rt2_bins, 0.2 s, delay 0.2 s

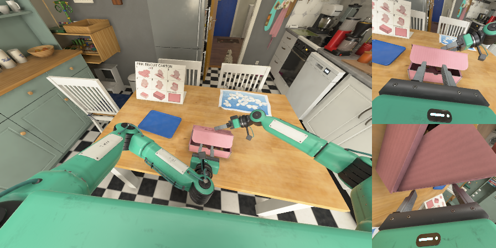R 627 -143 112, 9 81 -58, -65 49 59, 95. L 443 -56 172, 95 -12 -30, -12 -99 0, 40. Base. Head 6 49. Camera 133 7 688, 65 7 -75, 11 -99 0

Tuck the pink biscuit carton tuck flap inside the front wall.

0 128 128 128 128 128 128 35 129 107 128 128 128 128 162 128 128 128 128 128
